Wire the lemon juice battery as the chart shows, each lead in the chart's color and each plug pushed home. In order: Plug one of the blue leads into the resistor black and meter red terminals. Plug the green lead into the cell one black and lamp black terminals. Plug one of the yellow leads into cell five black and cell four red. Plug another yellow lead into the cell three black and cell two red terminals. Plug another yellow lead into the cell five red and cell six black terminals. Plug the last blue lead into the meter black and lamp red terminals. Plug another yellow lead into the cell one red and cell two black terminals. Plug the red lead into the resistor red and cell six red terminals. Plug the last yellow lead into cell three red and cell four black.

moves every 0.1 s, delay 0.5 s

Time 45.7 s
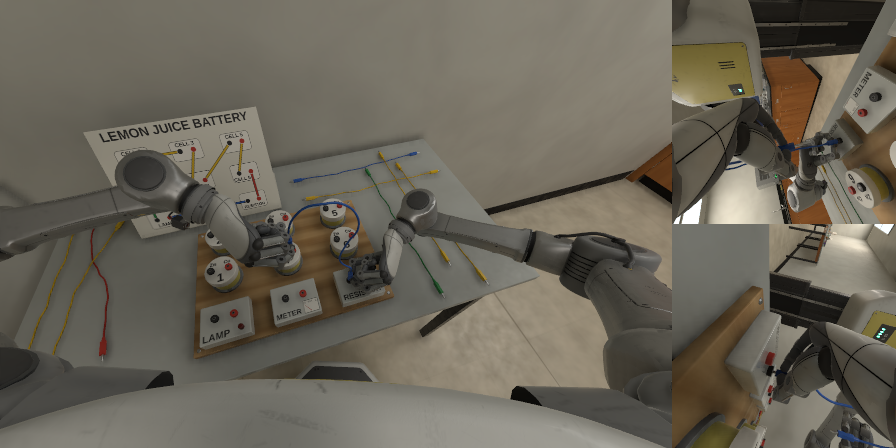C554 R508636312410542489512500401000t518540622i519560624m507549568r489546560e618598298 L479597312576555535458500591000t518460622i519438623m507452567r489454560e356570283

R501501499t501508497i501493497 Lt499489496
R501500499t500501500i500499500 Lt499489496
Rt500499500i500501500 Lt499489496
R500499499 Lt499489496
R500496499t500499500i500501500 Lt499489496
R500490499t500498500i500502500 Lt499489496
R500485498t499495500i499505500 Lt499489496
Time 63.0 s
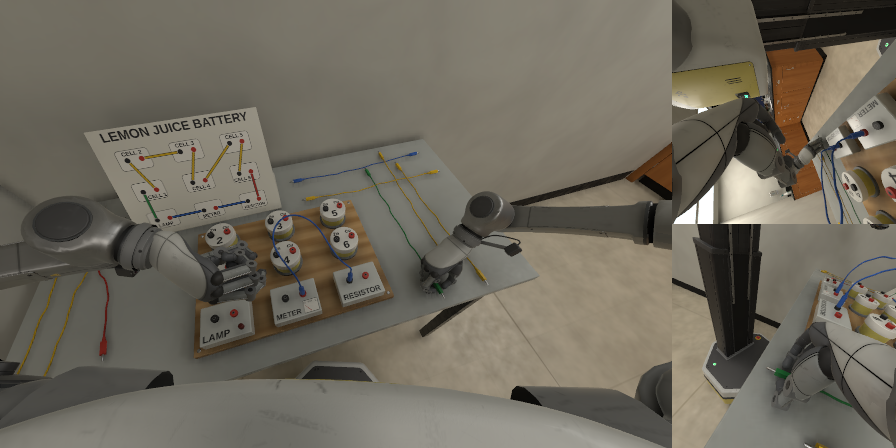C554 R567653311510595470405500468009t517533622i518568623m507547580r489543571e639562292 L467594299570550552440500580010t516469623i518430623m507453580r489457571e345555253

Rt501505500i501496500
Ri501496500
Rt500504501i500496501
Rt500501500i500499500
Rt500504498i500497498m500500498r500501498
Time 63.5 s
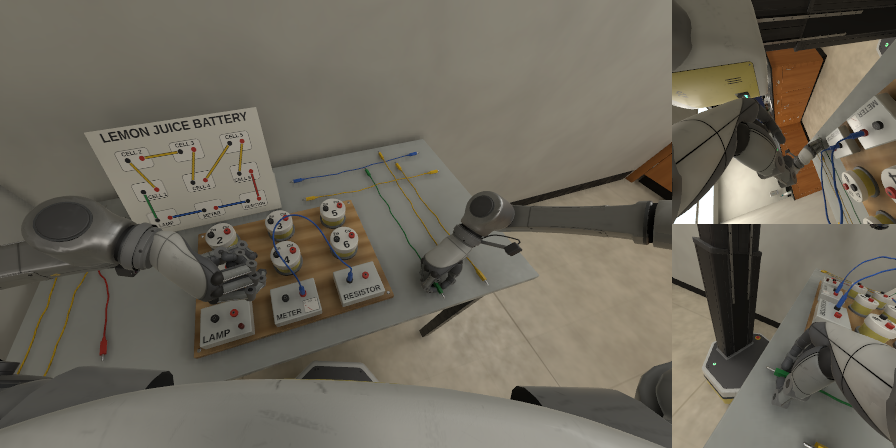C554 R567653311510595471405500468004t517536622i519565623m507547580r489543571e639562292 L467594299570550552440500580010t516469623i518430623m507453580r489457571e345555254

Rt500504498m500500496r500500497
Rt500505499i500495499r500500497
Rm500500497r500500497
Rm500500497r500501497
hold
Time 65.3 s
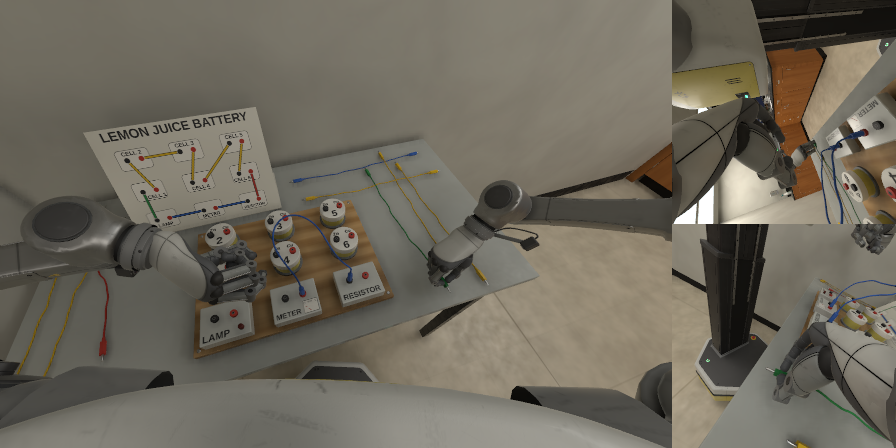C554 R567642312505598480407497464000t518540622i519561623m507548572r489545564e643555286 L467594299570550551440500580013t516470622i518428623m507453580r489457571e345555253

R504467504513493510500t500508497i501493496r500501498 L528503519504507504500
R503467503513494510500t500508497 L528503519504507504500
R503467503514494510500t500508497i501493497m500501499 L527503519505507504500
R504466504514493510500t500508497 L527503519505507504500
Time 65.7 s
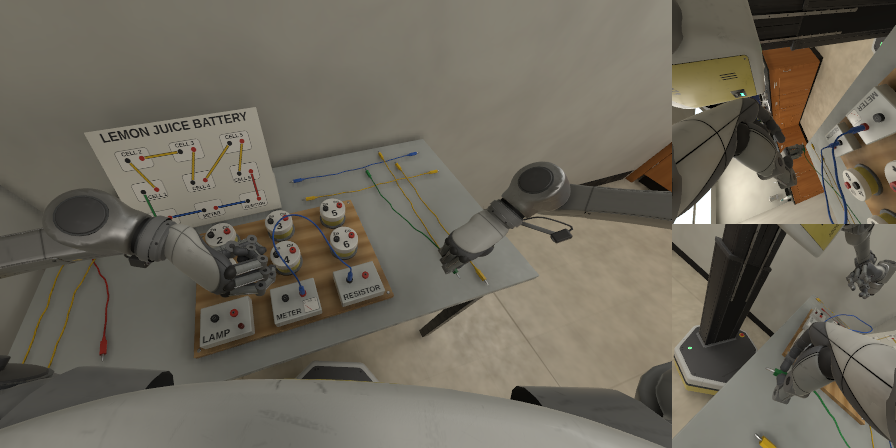C554 R568628315491600500411492454000t518540622i519561623m507548571r489545563e648546276 L472595303570550550443497582013t516470622i518428623m507453580r489457571e347560264

R504467504514493510500 L527503520505507504500
R503467505514494510500t500508497 L527504520504507504500
R503467505513494510500t500508497 L527504520504506504500
R503467504513493510500t500508497 L527503520505506504500
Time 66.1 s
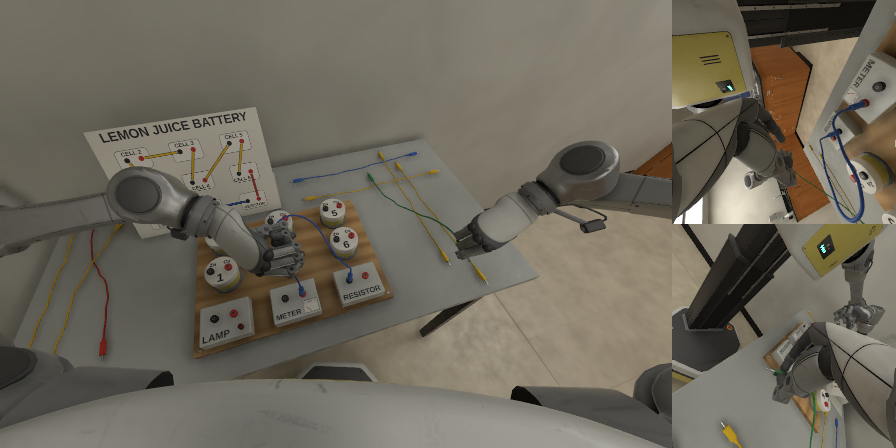C554 R569613318476595519417490444000t518540622i519561623m507548569r489547561e651539265 L484596311572551546452489587013t516470622i518428623m507453580r489457571e357568286

R503467505514493511500t500508497 L527503519505507504500
R503468505514494510500t500508497 L527503519505507504500
R502470505513494509500t500508497 L527504519505506504500
R501472504512495509500t500508497 L526505519505506504500
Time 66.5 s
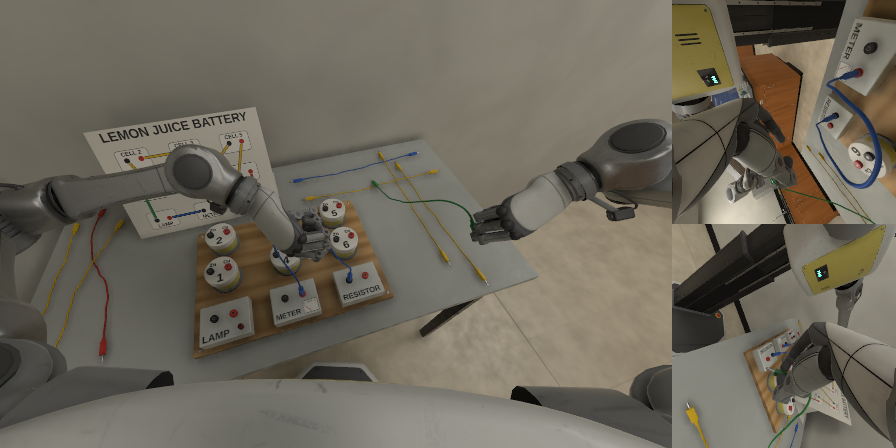C554 R570598321460585535425492435000t518540622i519561623m507549568r489547561e652533256 L496598320574553542463480591013t516470622i518428623m507453580r489457571e369572304

R501475503510496507500t500508497 L524508518505506504500
R501477502507497505500t500508497 L523511518505506504500
R500479501505498504500t500507497i501494497 L522515517504506504500
R499482500504498503500t500504498i501497498 L522516516504506504500
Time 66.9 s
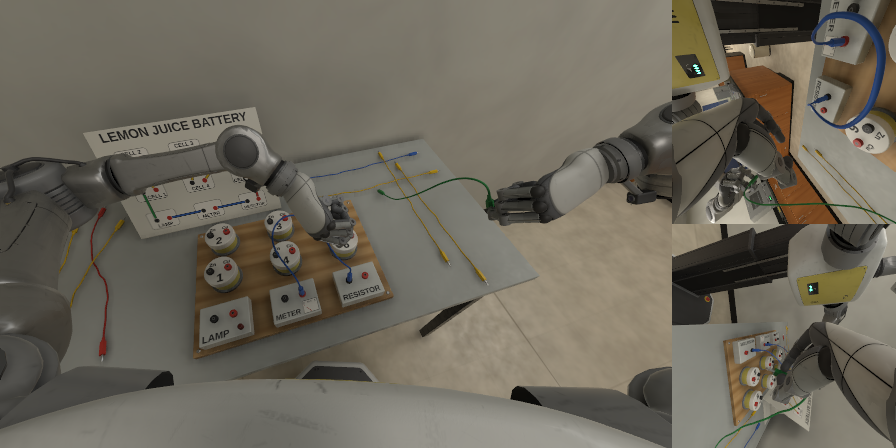C554 R571584324445570546433495426000t518540622i519561623m507549568r489547561e652528249 L508600329575554538474472592013t516470622i518428623m507453580r489457571e384572317

R499484500t500503499i501498499m500499502r500499501 L522516516505507504500
R499486499t499503499m500499503r500499502 L522515516505507504500
R498488498t499503499r500499503 L522516516505506504500
R498489498t500503499i500497499m500500502 L522516516505506504500
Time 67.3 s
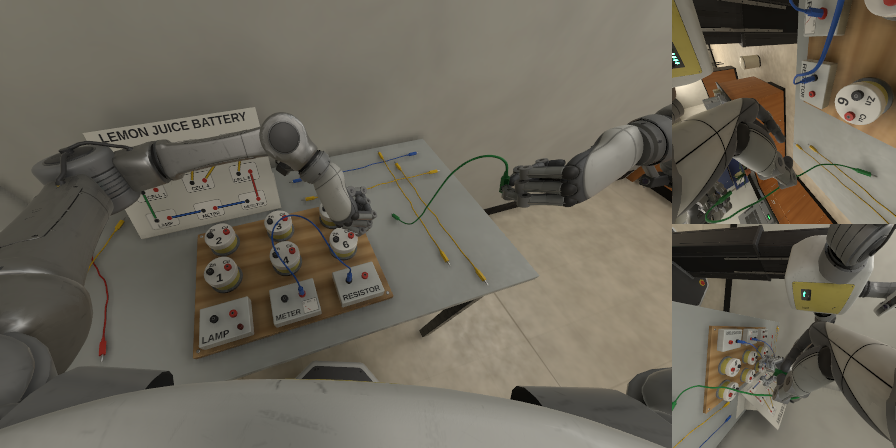C554 R571572326435557551438499422000t518540622i519561623m507549568r489547561e652525246 L519604337575556534485464592013t516470622i518428623m507453580r489457571e398572327

R499489499 L521515515505506504500
R499490499 L519514514504505503500
R499493499 L514510511503504502500
R498496499 L508506506503502501500
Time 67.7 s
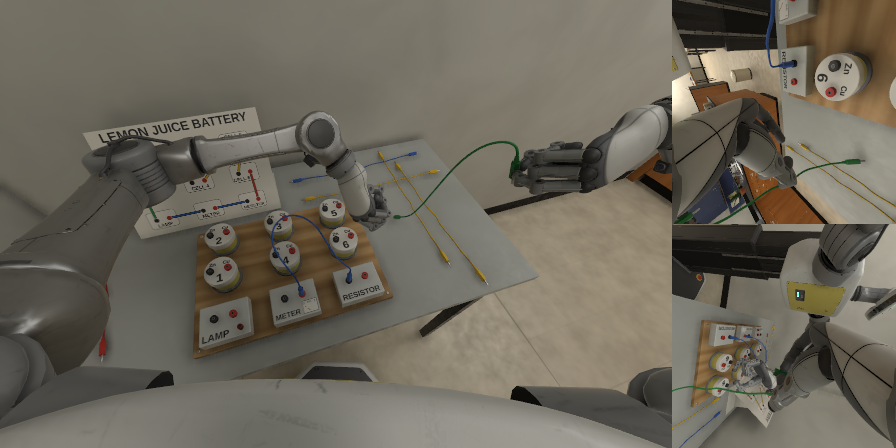C554 R571565327433553551439501420000t518540622i520561623m507548570r489546561e651523245 L529612345575559530497458591013t516470622i518428623m507453580r489457571e411574332

R498497498 L503502502
R498498498
L499499499500500500500
hold
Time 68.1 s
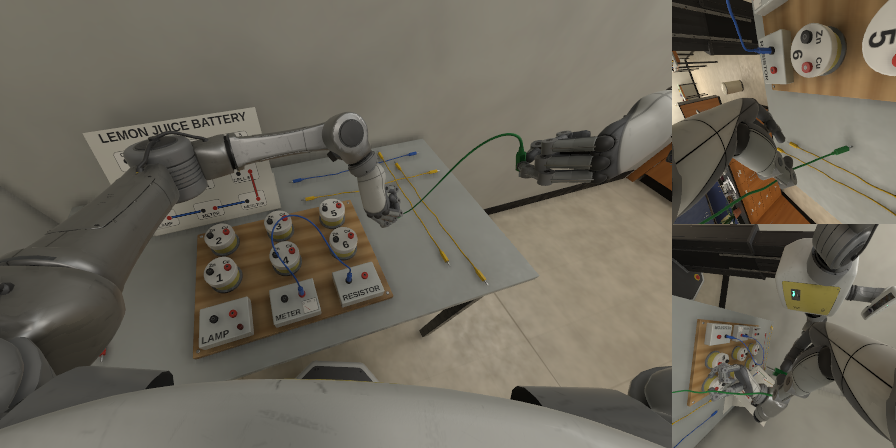C554 R571561327433553551439500420000t518540622i519561624m507548571r489545564e651522244 L538619352575561526508453588013t516470622i518428623m507453580r489457571e425574335

hold
hold
hold
R498499498 L498498498
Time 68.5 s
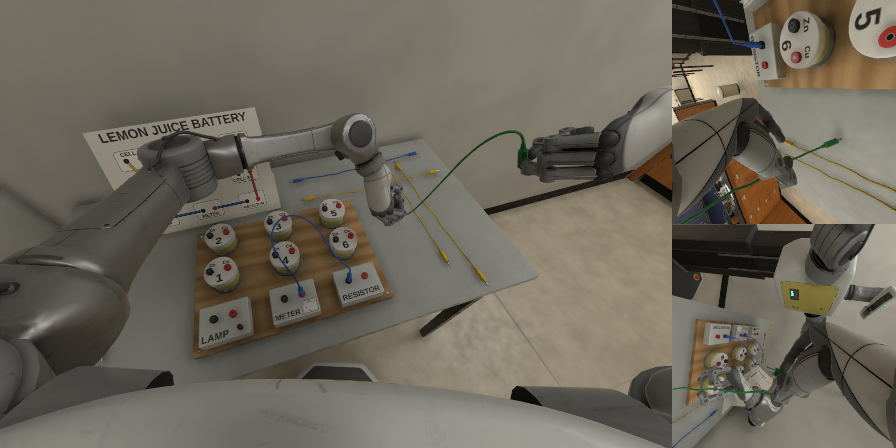C554 R571560326433553551439500420000t518540622i519561624m507548571r489545564e651522244 L541621354574561526510451586013t516470622i518428623m507453580r489457571e429574336

R497499498 L497498498
hold
hold
hold
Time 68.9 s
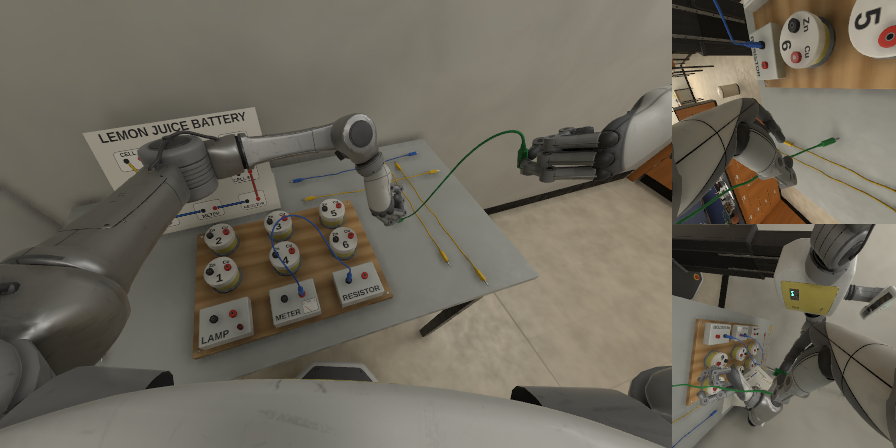C554 R571560327433553551439500420000t518540622i519561624m507548571r489545564e651522244 L541621354574562526510451587013t516470622i518428623m507453580r489457571e429574336

L499507502
L500516504499501499500
L501526507498501499500
L501532510498501498500
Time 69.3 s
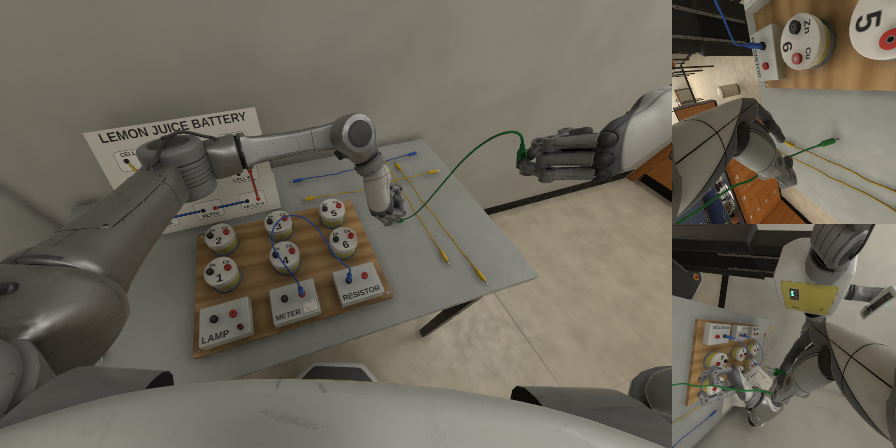C554 R571560326433553551439500420000t518540622i519561624m507548571r489545564e651522244 L541621353574562526510451587013t516470622i518428623m507453580r489457571e428574336

L501535511498501498500
L502534509498501498500
L506528507
L510522505
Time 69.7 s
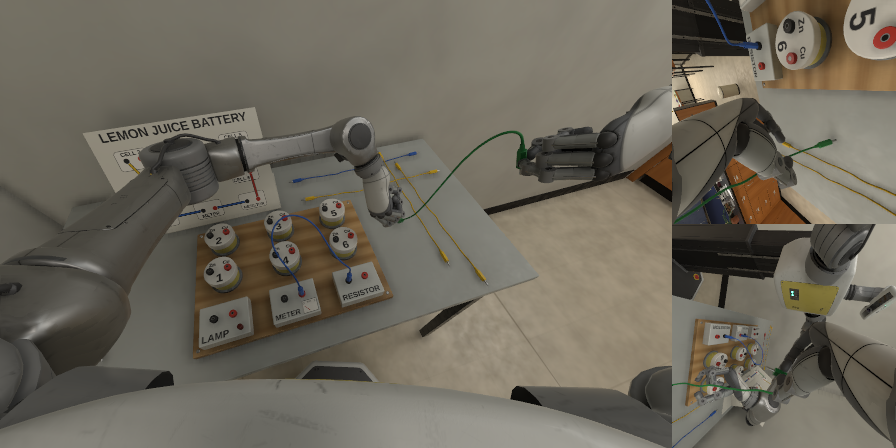C554 R571560326433553551439500420000t518540622i519561624m507548571r489545564e651522244 L541624355575561525511451587013t516470622i518428623m507453580r489457571e429576335

Rt499503499m500499501 L513516503
Rt499503499 L512511502
Rt499503499 L509507501
Rt499503499 L505504500
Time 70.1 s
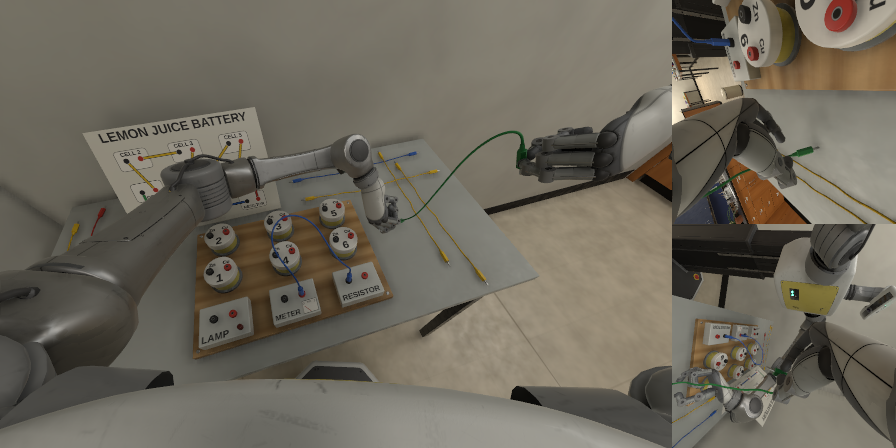C554 R571560326433553551439500420000t518540622i519561624m507548571r489545564e651522244 L542639359577560521511455588013t516470622i518428623m507453580r489457571e434585332

Rt499503499
Rt499503499 L500499499
Rt499503499 Lt501498500i500501500
Rt499503499 Lt501495500i500504500
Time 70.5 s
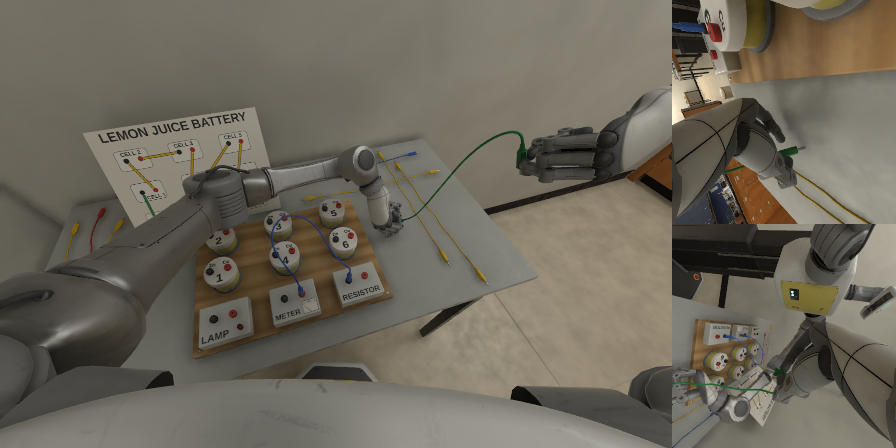C554 R570560326433553551439500420000t518540622i519561624m507547572r489545564e651522244 L547647361577560521511455588013t516470622i518428623m507453580r489457571e441589331

Rt499504499 Lt501495500
Rt499504498 Lt501495500i500505500
Rt499504498 Lt501495500i500505500
Rt499503498 Lt501495500
Rt499503499 Lt501495500i501505500
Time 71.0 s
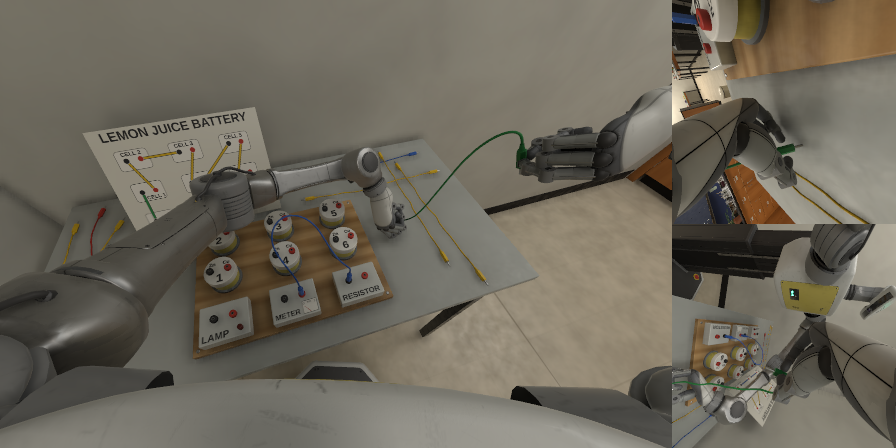C554 R570560326433553551439500420000t518540623i519561624m507547572r489545564e651522244 L549648362577560521511454588012t516469622i518428623m507453580r489457571e444590330

Rt499503499 Lt501495500i501505500
Rt499504499 Lt500497499i500503499
Rt499504499 Lt501493497i501507496m500500498r500499498
Rt499504499 Lt501489495i502512493m500500496r500500497
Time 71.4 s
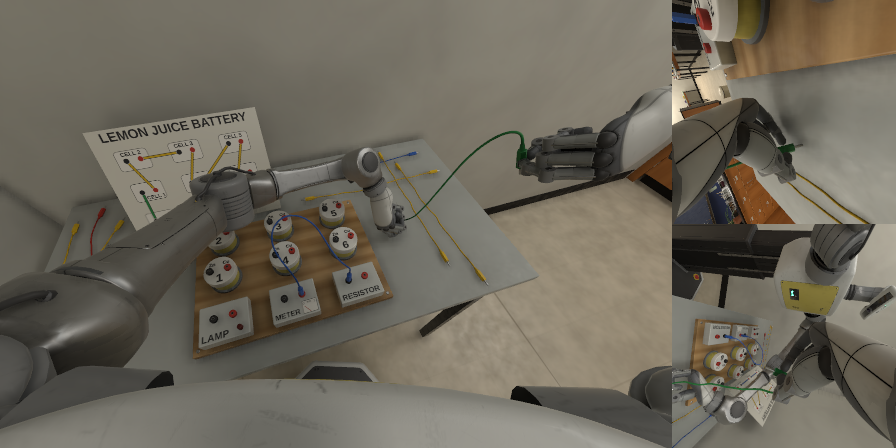C554 R570560326433553551439500420000t518540622i519561624m507547572r489545564e651522244 L549648362577560521511454588003t517463622i518434624m507453580r489457571e444590330

Rt499503499 Lt501488495r500500497
Rt499503498 Lt501488495i502512494m500500497r500500497
Rt499503498 Lt501488495m500500497r500500497
Rt499504499 Lt501488496m500500497r500500497
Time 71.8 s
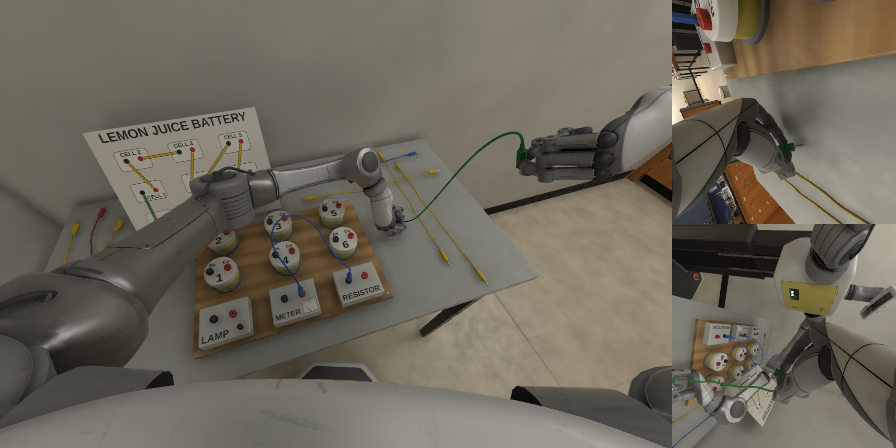C554 R570560326433553551439500420000t518540622i519561624m507547572r489545564e651522244 L549648362577560521511454588000t518460623i519436625m507453580r489457571e444590330

Rt499504499 Lt501488496m500500497r500499497
Rt499504499 Lt501488496m500500497r500499497
Rt499503498 Lt501489496m500500497r500499497
Rt499505498i500496498 L498497499t501489496m500500497r500499497
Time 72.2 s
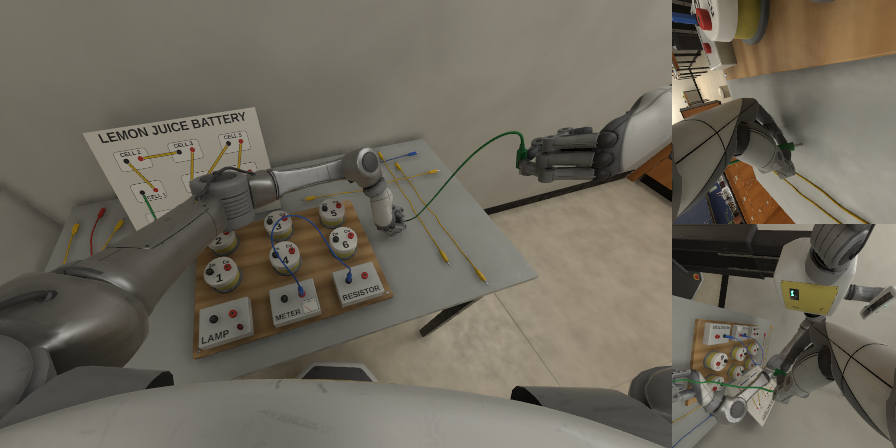C554 R570560326433553551439500420000t518540622i519561624m507547572r489545564e651522244 L549648362577560521511454588000t518459622i519437623m507453576r489456567e444590330

Rt500506498i501495498m500501498r500500499 L497491499499500499500t501489496m500499498
Rt499506498r500501498 L496481498499499499500t501488496m500499498r500499499
Rt499506498m500501497 L493466497498497499500t501489496m500499499r500499499
Rt500506498i501494497r500501498 L491453497497497498500t501489496m500499499
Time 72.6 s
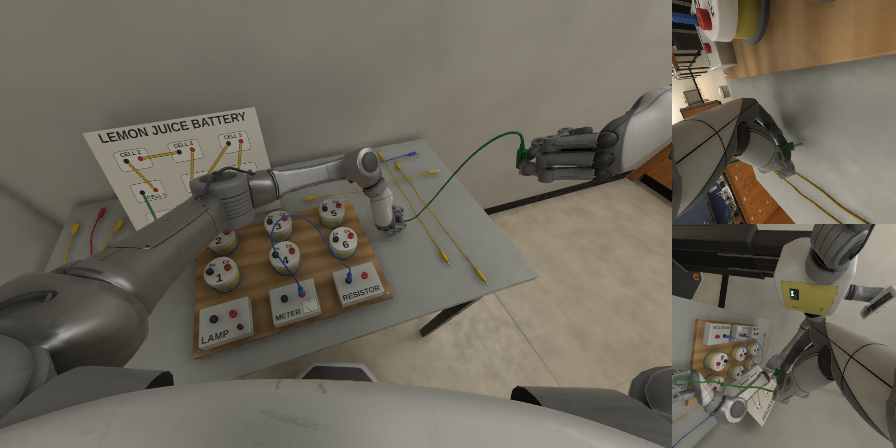C554 R570560326433553551439500420000t518540623i519561624m507547572r489545564e651522244 L549648362577560521511454588000t518458622i519437623m507453572r489456563e444590330

Rt499506498 L490446496496497498500t501489496
R497499498t499506498m500500499 L489445496496496498500t501489496
R492499498t499506498 L489445496496496498500t501489496
R485500498500499500500t499506498 L487449495496496498500t501489496
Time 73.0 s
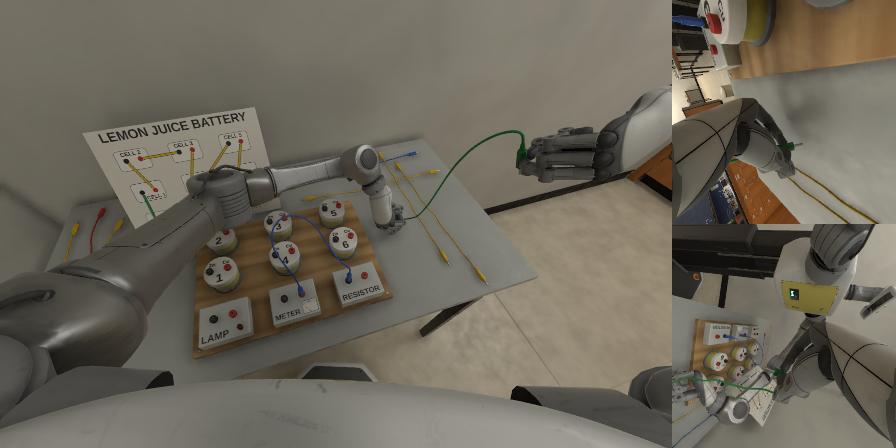C554 R570560326433553551439500420000t518540622i519561624m507548571r489546563e651522244 L548644361577560521510455589000t518458622i519437623m507452569r489454561e442588331

R473500497500497500500t500506498 L478457493496496498500t501489496
R462500497500496501500t500506498e501514526 L468470490496496498500t501489496
R456501497501496501500t500506498 L456483488496496497500t501489496
R454500496501496501500t500507497i501494497 L449492485496497497500t501489496
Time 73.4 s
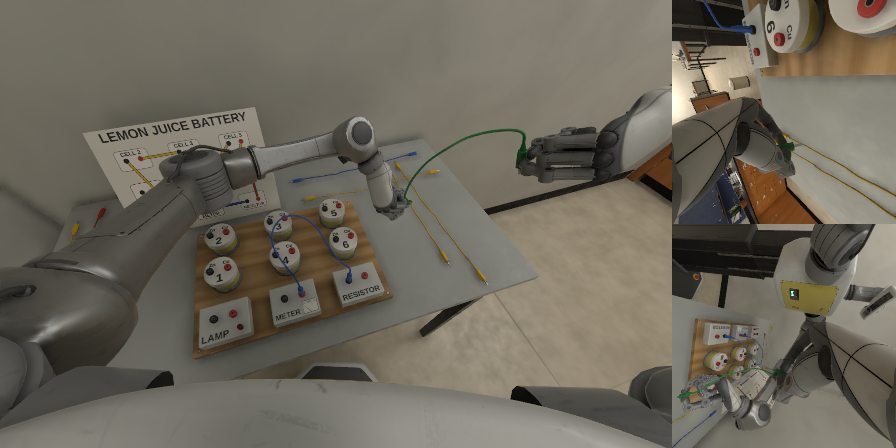C554 R570560326433553551439500420000t518540622i519561624m507548569r489547561e651522244 L545623360577559523504459591000t518458622i519437623m507451568r489454560e433579335

R454501495500496501500t500509496i501492496 L445497483496497498500t501489496
R456501496500495501500t500510496i501491496 L446498483496496498500t501489496
R456501496501495501500t500511496i502490495 L446498483496496498500t501489496
R456501496501496501500t500512495i502489494 L446498483496497498500t501489496
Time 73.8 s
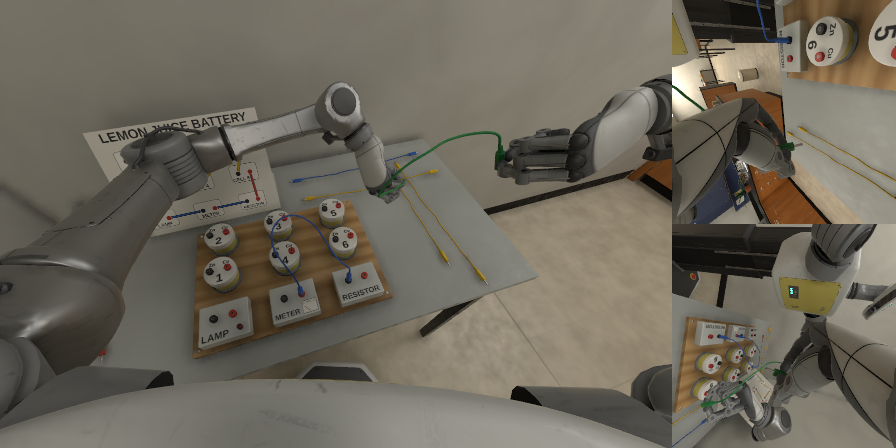C554 R560561326431553549442500418000t518540623i519561624m507548568r489547561e651525251 L536605358577559525497464593000t518458622i519437623m507451568r489454560e421572335

R455501496500496501500t500513495i502488494 L446498483496497498500t500489496
R455500496500496501500t500513495r500500499 L446498483496496498500t500489496
R456501496500496501500t500513495e477507544 L445498483495496498500t500489496
R456501497501496501500t500513495 L445499483495497498500t500489496
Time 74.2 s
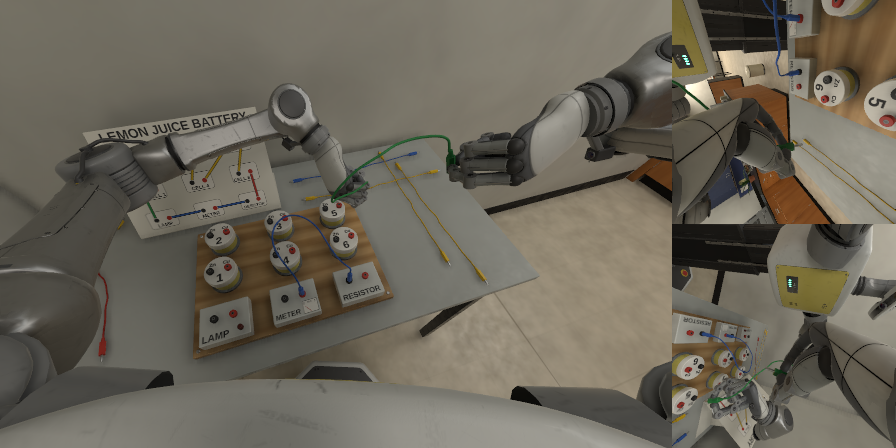C554 R541561324427552545448500415000t518540622i519561623m507548568r489547561e650533266 L514602351577557527490469595000t518458622i519437623m507451568r489454560e399573327

R456501497501496501500t500513494 L446498484496497498500t500489496
R456501497501496501500t500513494 L447498484496496499500t500489496
R457501496500496501500t500513494 L447498483496496499500t500489496
R457501496500495501500t500513495 L446498483496496498500t500489496
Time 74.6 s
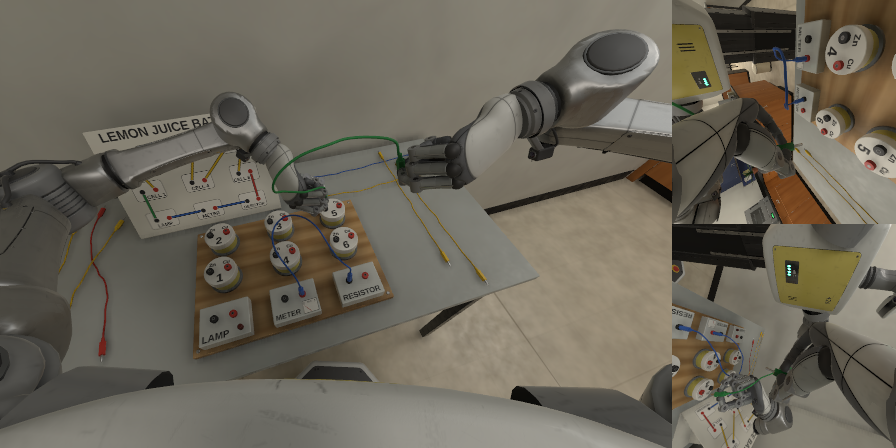C554 R522562323424551540453499412000t518540623i519560624m507548568r489547561e644539284 L492601344577557529483475595000t518458622i519437623m507451568r489454560e379573312

R457501497501495501500t500513495 L447498483496496498500t500489496
R457501496501496502500t500513494 L447498483497496498500t500489496i502513494
R457501496500496502500t500513494 L447497484497496498500t500489496
R458501497500496501500t500513494 L447497484496496498500t500489496
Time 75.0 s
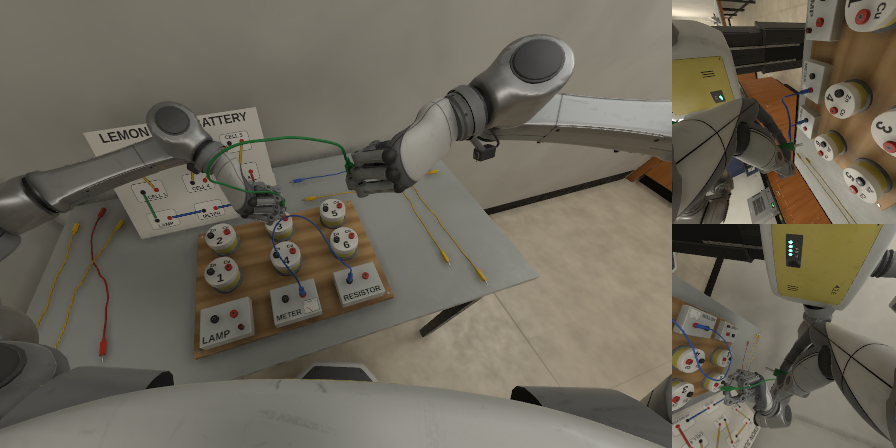C554 R503563322421550536459500409000t518540623i519560624m507548568r489547560e632541302 L469600338577557529477481596000t518458622i519437623m507451568r489454560e362570294

R458501497501496501500t500513494 L448497483496496499500t500489496
R458501497501496501500t500513494 L448497483496496499500t500489496
R458501496501496501500t500513494 L448497483496496499500t500488496
R459503496500496501500t500513495 L448498483496496498500t500488496
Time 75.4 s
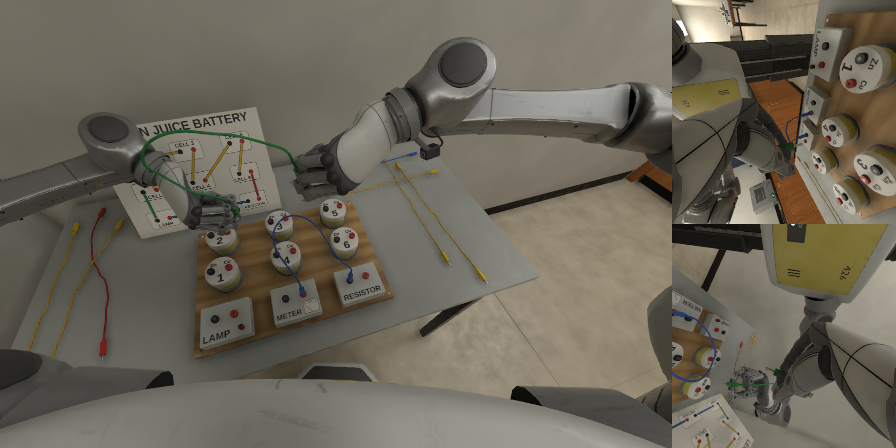C554 R484564321418548530465499406000t518540623i519560624m507548568r489547560e616542317 L446600331577556531471487595000t518458622i519437623m507451568r489454560e351560273

R461508496500496501500t500513495 L449498484497496498500t500488496
R464517497501496502500t500513494 L453498485497497499500t500489496
R470529497501496502500t500513494 L466498489498498500500t500489495
R475540497501496502500t500513494 L480499492499498500500t500489495
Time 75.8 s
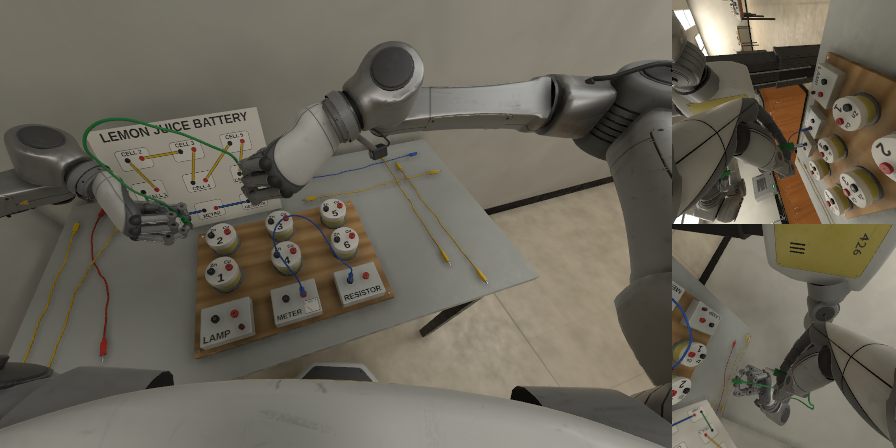C554 R465565320415547525471499404000t518540623i519560624m507548568r489547560e598543328 L423598324576556533465493593000t518458622i519437623m507451568r489454560e346545257

R477545497501495501500t500513494 L491499496499499500500t500489496
R477547496500495501500t500513494 Lt500489496
R476548495500495501500t500513494 Lt500489496
R476548495501495501500t500513494 Lt500489496
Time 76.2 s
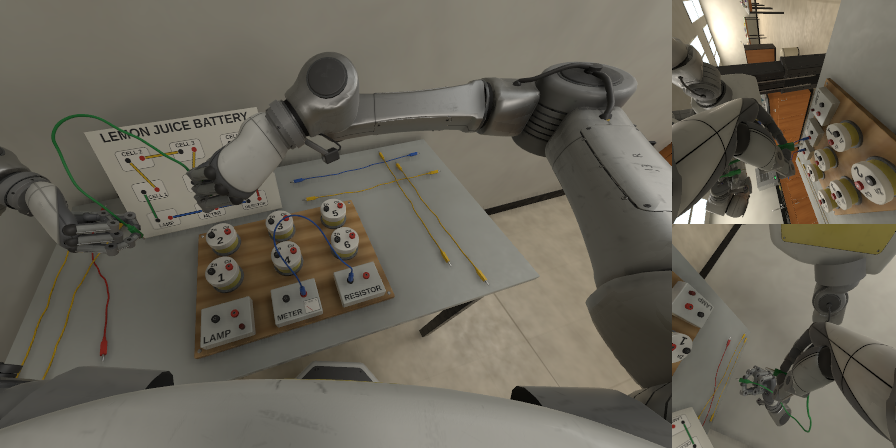C554 R447569318413546519478499402000t518540623i519560624m507548568r489547560e580547335 L402597318576555534460499591000t518458622i519437624m507451568r489454560e348529250

R477547496501495501500t500513494 Lt500489496
R479545496501496501500t500513494 Lt500489496
R485541497501497501500t500513494 Lt500489496
R491536497t500513495 Lt500489496
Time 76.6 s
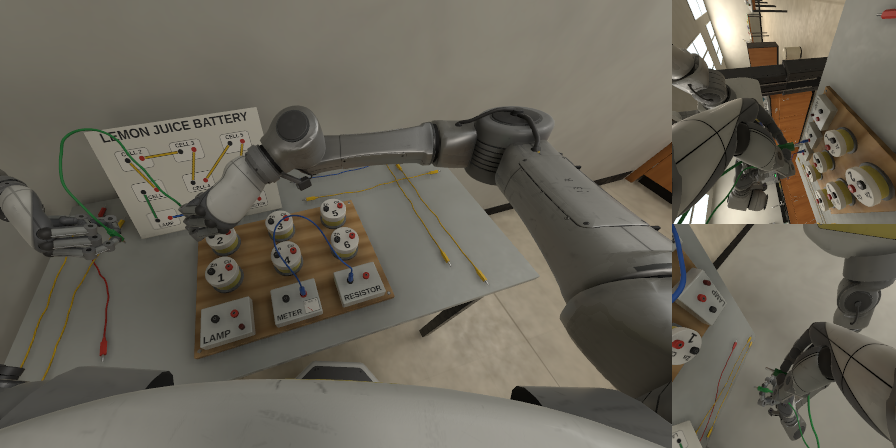C554 R436587317411544513485499401000t518540623i519560624m507548568r489547560e568563335 L396597316576556534458501591000t518458622i519437624m507451568r489454560e348526249

R497531498t499513495 Lt500489496
R500526499t499513494 Lt500489496
R501518499t499509496i502492496m500501499 Lt500489496
R502511499t499506497i501495497 L501499498t500489496
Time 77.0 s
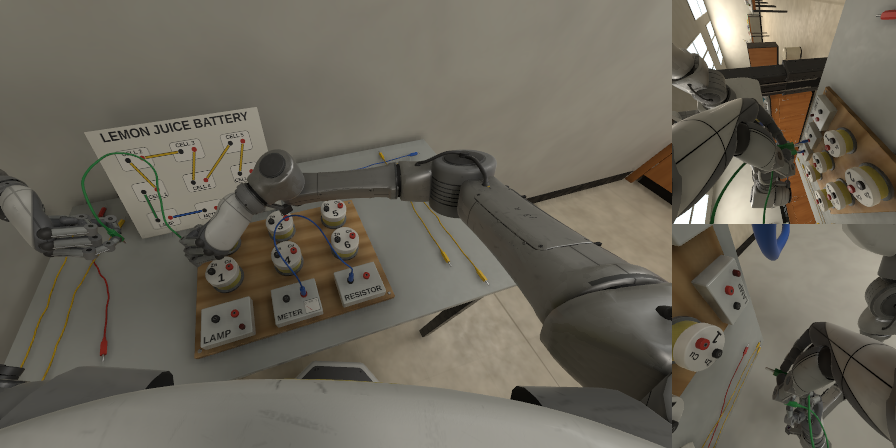C554 R426608316410543506493500400000t518540623i519560624m507548568r489547560e556580330 L396597316576556534458501591000t518458622i519437624m507451568r489454560e349526249

Rt499506497 Lt500489496
R501500499t499506498 Lt500489496
Rt499506498i501495498 Lt500489496
Rt499506498 Lt500489496
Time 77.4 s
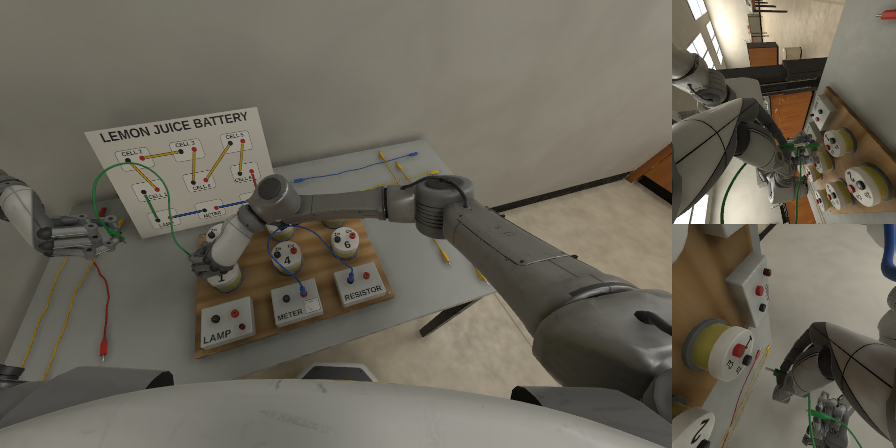C554 R423622315409542505494500400000t518540623i519560624m507548568r489547560e552590326 L396597316576556534458501591000t518458622i519437624m507451568r489454560e349526249

Rt499506497 Lt500489496
Rt499506498 Lt500489496
R502499499t499506498 L502499498t500489496
R503499499t499506498 L503499498t500489496
